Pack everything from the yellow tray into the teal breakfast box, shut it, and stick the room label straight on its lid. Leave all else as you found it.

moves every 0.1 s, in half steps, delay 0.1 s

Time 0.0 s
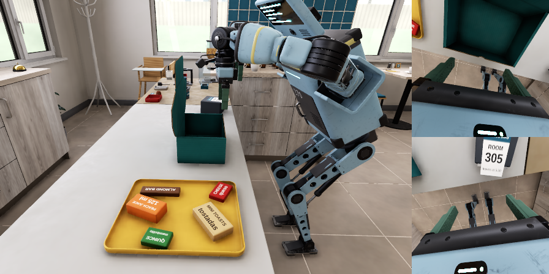C524 R543556550500600500497500600110e556513625 L516561455501600500497500600110e578517410

hold
R500496500e496506499 L500496500e498506498
R500484500e489514495 L500484500e492516497
R500470500e489510493 L500470500e490514497
R500458500500500502500e491500491 L500458500500500502500e490502501
R500448500e492490489 L500446500e491494505
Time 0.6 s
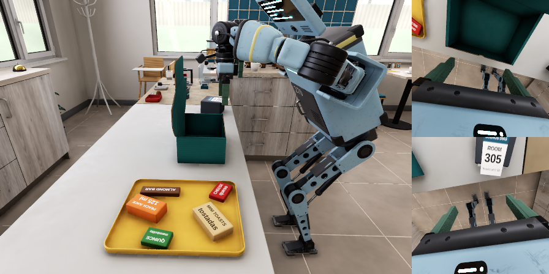C524 R543550550500600500497500600110e554514624 L516555455500600500497500600110e576518410

R502444500e496482488 L502442500e489486508
R500456500e499478494 L500456500e495482507
R500462500e501476496 L500462500e495478507
R500460500e501474496 L500460500e497478506
R500458500e503470496 L500458500e499474506
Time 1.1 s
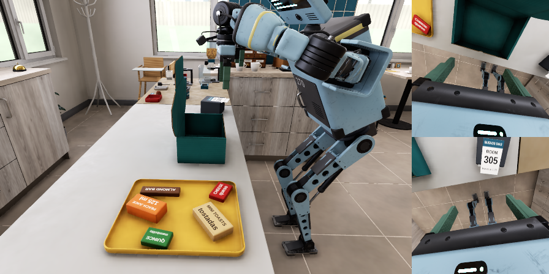C524 R543536550500600500497500600110e554508622 L517541455500600500497500600110e574513411

R500464500500500502500e503472496 L500462500e501474508
R500460500e505472495 L500458500e499476508
R500458500e507468495 L500458500e499474510
R500458500e507468495 L500460500e501474510
R500464500500500498500e507474495 L500466500e500480512
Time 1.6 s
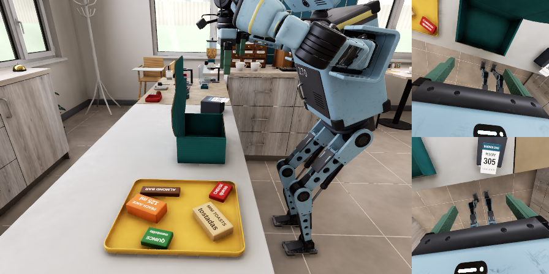C524 R543525550499600500497500600110e555500621 L517530455500600500497500600110e574506414

R500476500e510480497 L500476500e502486512
R498488500500500498500e510488497 L498490500500500498500e503488510
R498502500e504502497 L498504500
hold
hold
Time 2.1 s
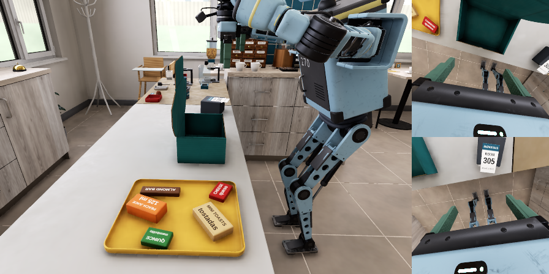C524 R543523550501600500497500600110e557498620 L516528455501600500498500600110e575504416

L500494500
hold
hold
B501503499
B501506498
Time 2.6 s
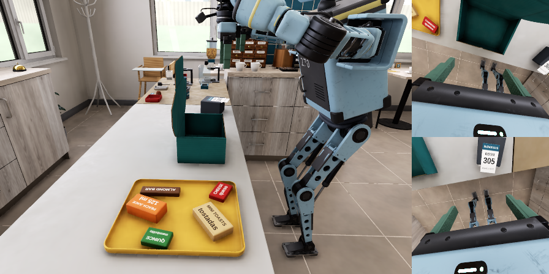C524 R543522550500600499497501600110e557498620 L516528455501600500498500600110e574504416

B502510497
B503514496
B503517495
B504521494
B505524493
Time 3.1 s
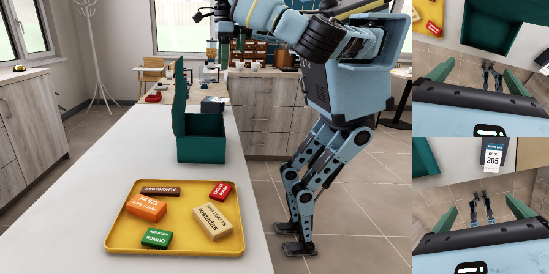C524 R542522543500600499498501600110e557498613 L514528449501600500499500600110e571504409

B505526492
B506529492
B506531491
B507533490
B507535490
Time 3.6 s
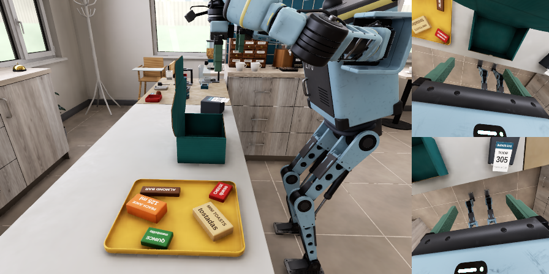C524 R539522531500600500502500600110e557498600 L508527438500600500503500600110e564504395

B508537490
B508538489
B508538488
B508538488
B508539489
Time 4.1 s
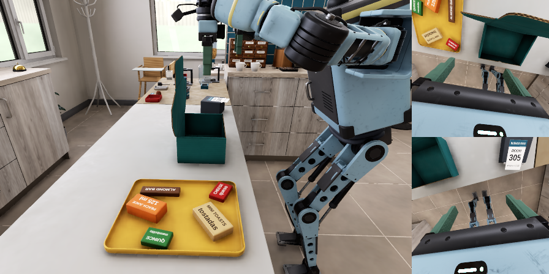C524 R535522515500600500506500600110e556498583 L500527423500600500507500600110e554504379

B508539489
B508538489
B507537489
B507535490
B507534490
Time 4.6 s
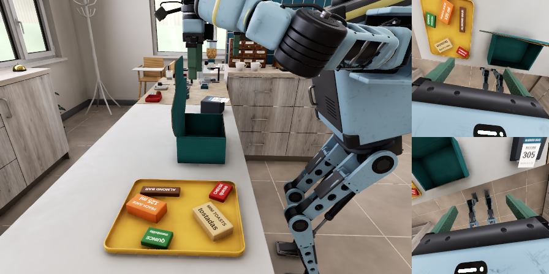C524 R531522499500600500510500600110e554498567 L492527409500600500511500599110e544504362

B506532490
B506530491
B506527492
B505524493
B504521494
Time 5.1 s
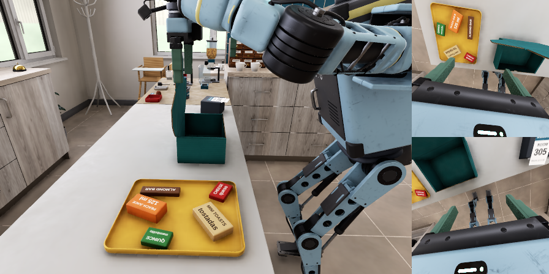C524 R526522487500600500513500599110e552498554 L485528398500600500514500599110e536504350

B503518495
B503514496
B502511496
B502508498
hold
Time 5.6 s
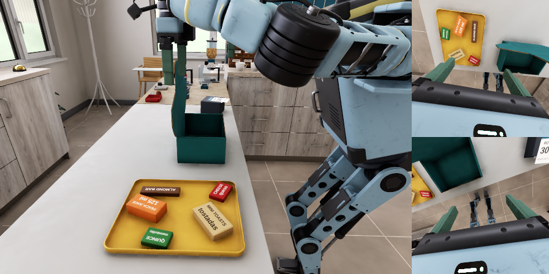C524 R525522482500600500515500599110e551498548 L482528393500600500516500599110e532504344

hold
hold
hold
hold
hold
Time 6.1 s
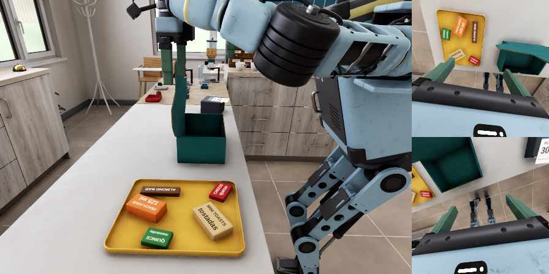C524 R525522482500600500515500599110e551498548 L482527393500600500516500599110e532504344

hold
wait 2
L500504498
L499510496502504500500
L501520494502506498500
L501530492504508497500e507526489
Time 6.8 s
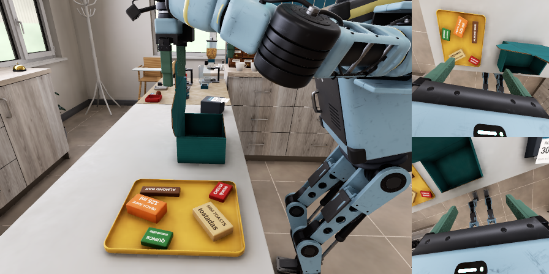C524 R524522481500600500515500599110e551498548 L482529392501600500517499598110e532505343

L502540488506512497500e510538485
L504548483506516499500e513540480
L505554479506516499500e517542478
L507562475508518499500e521546475
L510566470508520499500e526550470
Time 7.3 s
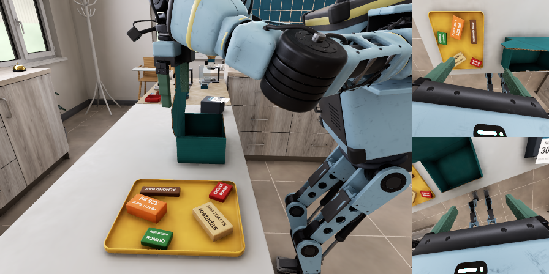C524 R525522481500600500515500599110e551498548 L483541388503600505530494595110e536516338

L514568466506522499500e530550470
L517572461506522499500e538550467
L521570459506522501500e542546466
L524570454504524503500e546544466
L526568452503524504500e550540465
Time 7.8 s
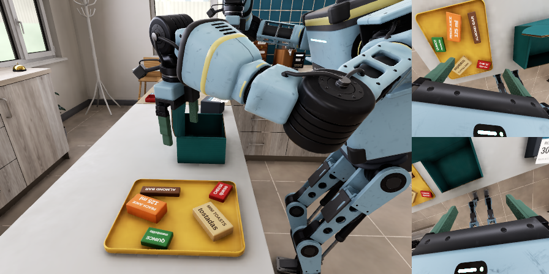C524 R524522481500600500515500599110e551498548 L487560378505599511549488586110e547529329

L528564450501524504500e552534465
L532560449499524504500e550528467
L534554449497524504500e552522469
L532546449497524504500e551514471
L530542452495524505500e547508472
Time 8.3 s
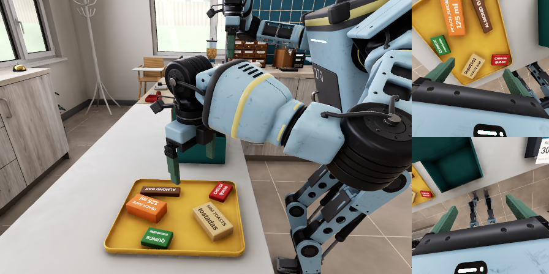C524 R525522481500600500515500599110e551497548 L496576364503600509568491573110e560536320

L530538456492524503500e543506474
L527528460492522503500e539500477
L525522462494520503500e536498481
L522520469494518503500e530498484
L519516473494516503500e524498487
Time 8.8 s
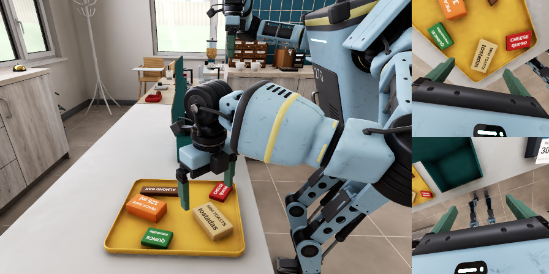C524 R525522481500600500515500599110e551498548 L503585353501600504582497557110e571536314

L513510480496514501500e519496489
L510506485496510501500e513496492
L507504489496506501500e509498495
L503504496
hold
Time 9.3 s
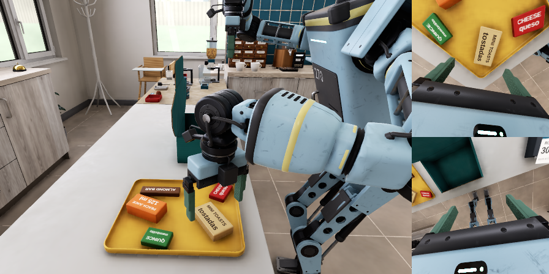C524 R525522481500600500515500599110e551498548 L506587349500600500587500549110e574535312

hold
hold
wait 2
R501504496496502497500
R503506492489504493500e505502509
R504510487485506490500e508498515
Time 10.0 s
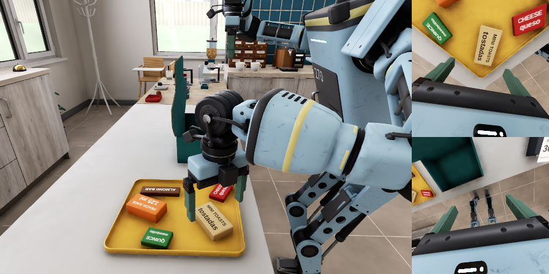C524 R525523480503600496516504599110e551498549 L506587349500600500587500549110e574536312

R506510485480508488500e511500519
R506510481476510485500e511506521
R505506475469514482500e516504526
R504506471465518478500e516506526
R500498470461522479500e518504528
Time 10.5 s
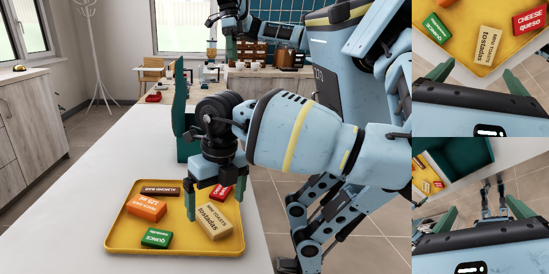C524 R526525475515594470529524592110e555499554 L506587349500600500587500549110e574535312

R494490471457528478500e523508533
R484482472452532474500e525508535
R473474475450538472500e527508537
R459468483448544471500e529508538
R447460495448548473500e531508538
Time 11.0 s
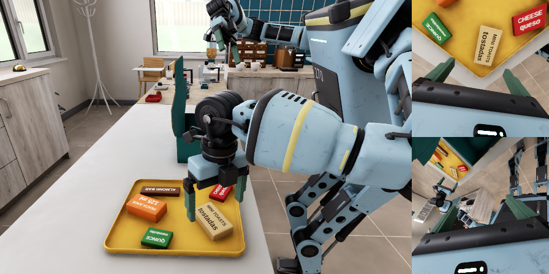C524 R520520468518567428564547560110e561501563 L506588349500600500587500549110e574536312

R429456510448554471500e533508536
R415456525450560470500e535510536
R403460545452562472500e537510535
R394468567452566472500e537512535
R393474587454566472500e539508533
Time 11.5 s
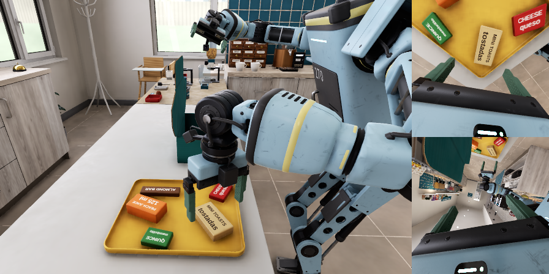C524 R496509477481526405592539492110e571503573 L506587349500600500587500549110e574536312

R393484607458568471500e538508531
R399494620460566473500e538506527
R411512631464564474500e536508526
R421518638469562476500e535508524
R437528635473558477500e531508520
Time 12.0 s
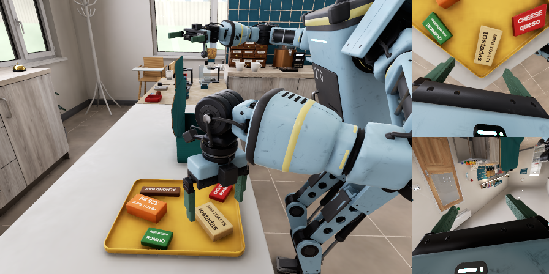C524 R471510511432506427573503432110e580505580 L506588349500600500587500549110e574536312

R453530629475554481500e528504516
R465534620479548481500e526504515
R476532606484540484500e520504512
R486532589486532486500
R491520568489526491500
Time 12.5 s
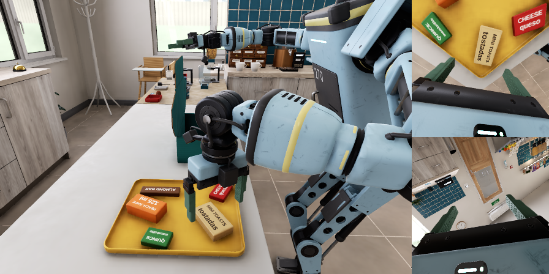C524 R462518542409509460538478410110e587506584 L506587349500600500587500549110e574536312

R496516547493518493500
R499512524497510494500
R499500508
hold
hold
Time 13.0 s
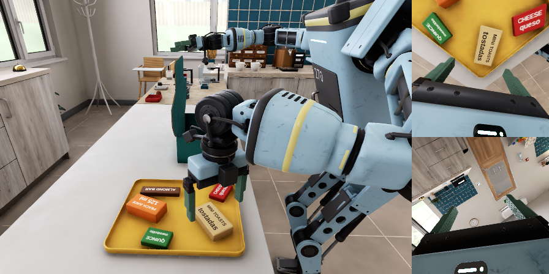C524 R462520548406511468529474408110e588506584 L506587349500600500587500549110e574536312

R500500500
hold
R498502500498502500500
R492502501496504499500
R484504502494508497500
R474506505491514495500
R468514504489518493500
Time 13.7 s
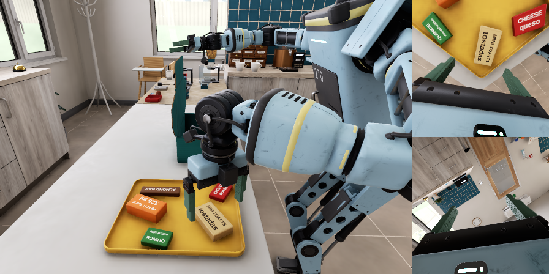C524 R458521549404512473522469407110e586506583 L506587349500600500587500549110e574536312

R464516505485522490500e469510482
R462524505482526486500e465514478
R462536505480530483500e460514475
R466550501479534479500e456518470
R469556496476536475500e455518466
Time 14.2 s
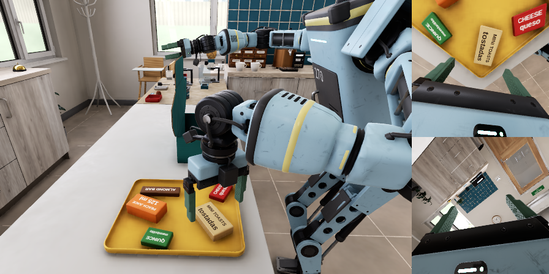C524 R449530550403523495493453412110e576510577 L506587349500600500587500549110e574536312

R478570489476536469500e450520460
R487566490471538465500e454520460
R496530497460542469500e461508463
R505510495452546470500e465500466
R516510486449544466500e467500466
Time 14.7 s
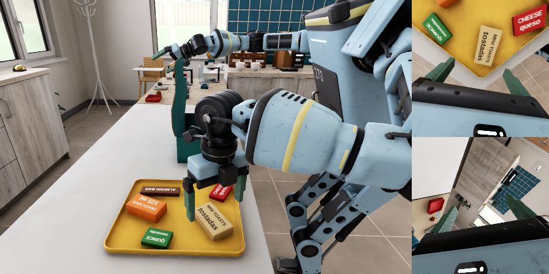C524 R446541548416552517448436443110e564513567 L506587349500600500587500549110e574536312

R526516468448538460500e469500464
R536514455450534458500e471498464
R547518441454528456500e473500465
R555514430455522453500e473500465
R559504426457514453500e475498465
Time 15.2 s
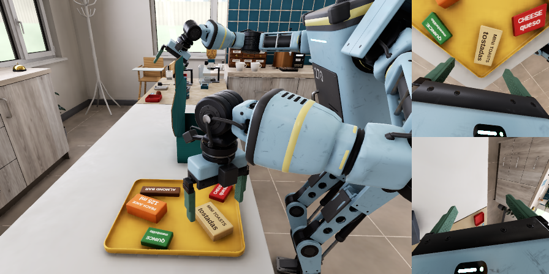C524 R457546534449586506414449491110e557513558 L506587349500600500587500549110e574536312

R561498425462508455500e480498468
R561492427464504456500e480500470
R558488436470502460500e482500472
R553482445475498465500e487498476
R546480453480496472500e489498479
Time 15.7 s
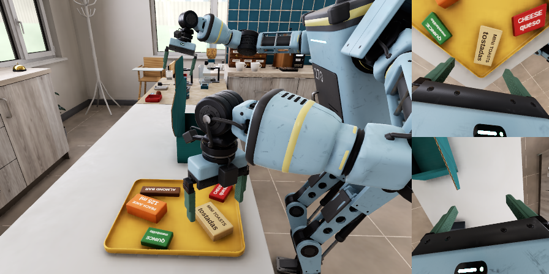C524 R473543516485596479401485505110e552513550 L506587349500600500587500549110e574536312

R537486463485496478500
R527490474487496481500
R518492483492498487500
hold
hold
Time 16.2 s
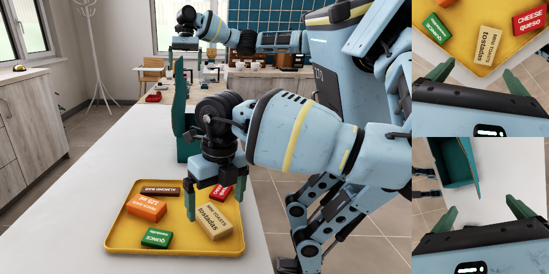C524 R480540509499595469400500504110e550513547 L506587349500600500587500549110e574535312

hold
R500500500
L500500500500500500460
L500500500500500500460
L500500500500500500461
hold
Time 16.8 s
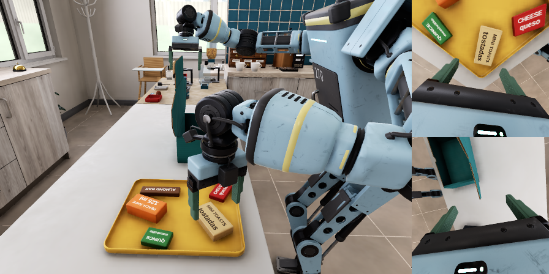C524 R480540509499595470400500504110e550513547 L506587349500600500587500549079e574535312

hold
hold
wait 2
L498518514
L496538529502498500500
L493554537
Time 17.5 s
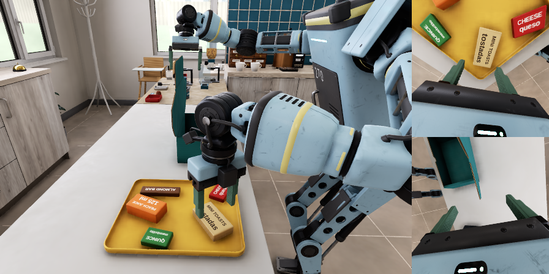C524 R480540509499595470400500504110e550513547 L506591352500600500587500549069e573539314

L491560538500498500496
L495556525
L499546510
L500526500
hold
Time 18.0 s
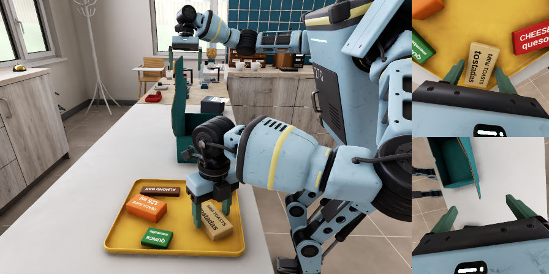C524 R480540509499595470400500504110e550513547 L505604357500600500587500550065e571546319

L500500500500500500496
L500500500
L500500500500500500496
hold
L500500500500498500496
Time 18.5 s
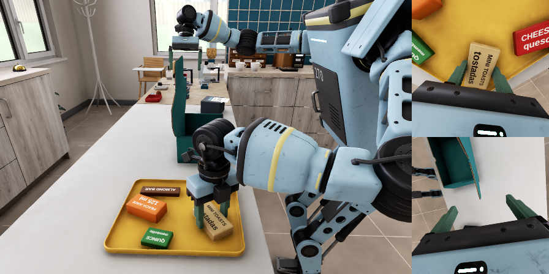C524 R480540509499595470400500504110e550513547 L505604357500600500587500550057e571546319

hold
L500500500500500500496
hold
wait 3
L500478500
L499456504
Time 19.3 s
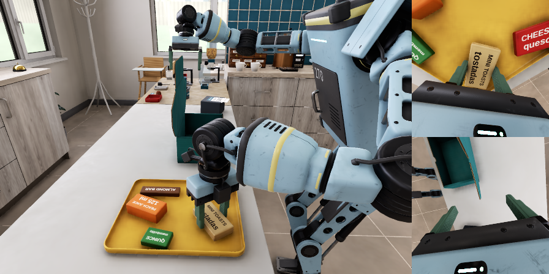C524 R480540509499595470400500504110e550513547 L505603357500600500586500551054e571545318

L495440525500492500500
L493436551500484500500
L488446576500478500500
L484458593500474500500e442520550
L485464599500472500500e434502547
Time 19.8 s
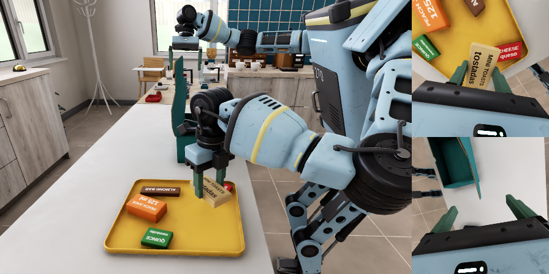C524 R480540509499595470400500504110e550513547 L502588372500600500577500563054e562547325

L485464599502472500500e431482543
L485464599502472500500e431474545
L485464599502470500500e432468551
L487472599500470498500e435464555
L489474602500470500500e435460559
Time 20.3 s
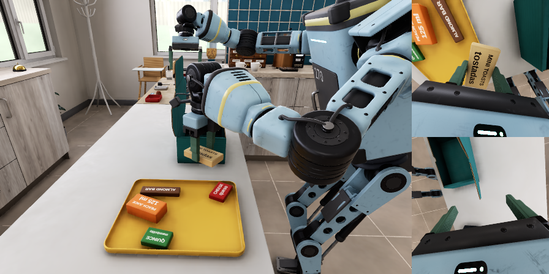C524 R480540509499595470400500504110e550513547 L498579399500600500557500582054e543540339

L491480602502470500500e444468564
L496486603502470500500e449474569
L498492605502472500500e456484578
L500498605500472500500
L500500605500470500500
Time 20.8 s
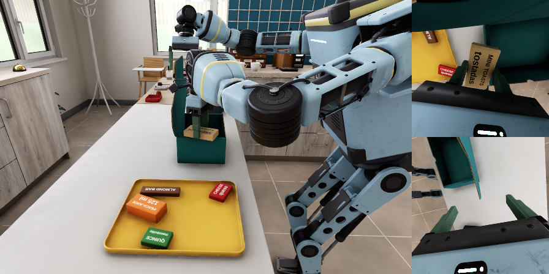C524 R480540509499595470400500504110e550513547 L497576428500600500533500594054e530535360

L499512599500470500500
L498542577502468500500
L497574551502468500500
L495594525502476502500
L495594511500486502500e515536510
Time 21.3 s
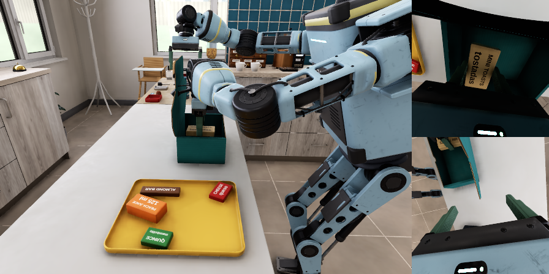C524 R480540509499595470400500504110e550513547 L496589446500600500506500600054e529543376

L498576502
L500552500
L500538500
L500528498
L500514498
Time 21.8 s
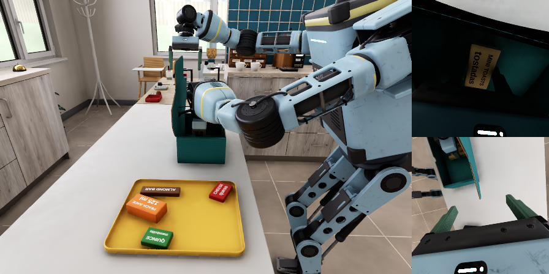C524 R480540509499595470400500504110e550513547 L496604446500600500503500600054e532548377

L500504500500500500511
hold
L500500500
hold
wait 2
L500478500
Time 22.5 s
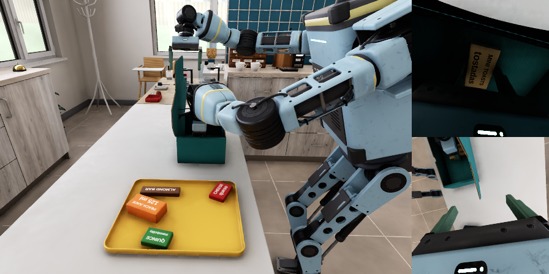C524 R480540509499595470400500504110e550513547 L496604446500600500503500600065e532548378

L500454500
L502424498
L505408491500502500497
L507404475500506500500e484458472
L512418454500510498500e490458453
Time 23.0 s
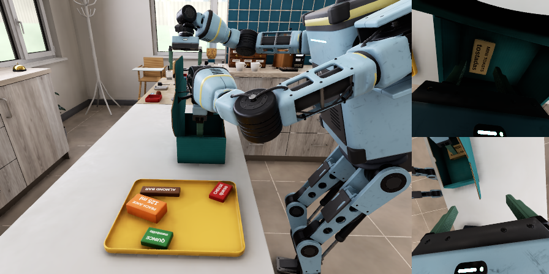C524 R480540509499595470400500504110e550513547 L497585443499600501506500600062e529541374

L517448427500510498500e500458423
L518482405500510500500e516472405
L516500395500510500500e529488399
L516506393500510498500e538494404
L510506394500510498500e542490410
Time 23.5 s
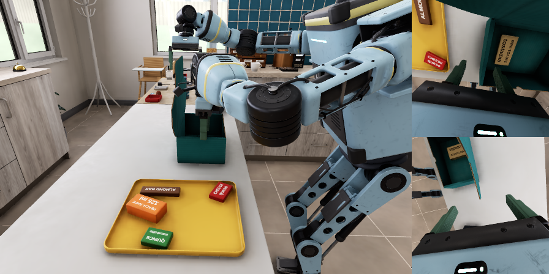C524 R480540509499595470400500504110e550513547 L501578419500600501515499599062e534534349

L502506395500510500500
L496510394500510500500
L490510394498510500500
L484510395498510500500
L478510396500510500500
